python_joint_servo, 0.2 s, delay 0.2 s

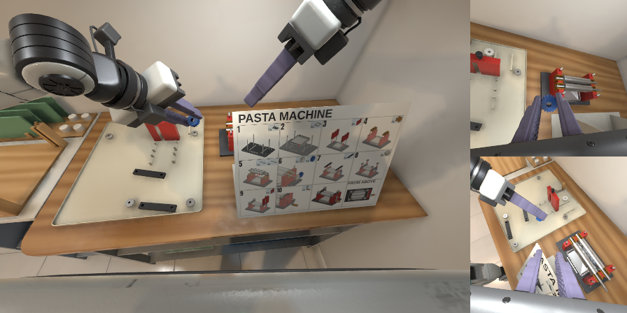R joints 109 43 -82 107 -69 73 13, 448 -49 298, 18 49 -85, 84 -53 -13, 27. L joints 89 52 -77 128 69 -72 95, 485 108 212, 55 -33 -77, 14 -87 47, 29. Torso joints 390. Base. Camera 144 -1 491, 61 -1 -80, -2 -100 0
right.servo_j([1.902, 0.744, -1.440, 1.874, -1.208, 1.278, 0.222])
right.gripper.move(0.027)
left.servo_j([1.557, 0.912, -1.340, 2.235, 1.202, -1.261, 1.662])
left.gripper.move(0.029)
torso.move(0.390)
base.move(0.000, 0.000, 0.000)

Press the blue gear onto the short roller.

right.servo_j([1.755, 0.728, -1.416, 1.788, -1.275, 1.050, 0.129])
left.servo_j([1.452, 0.959, -1.284, 2.180, 1.114, -1.083, 1.836])
left.gripper.move(0.000)
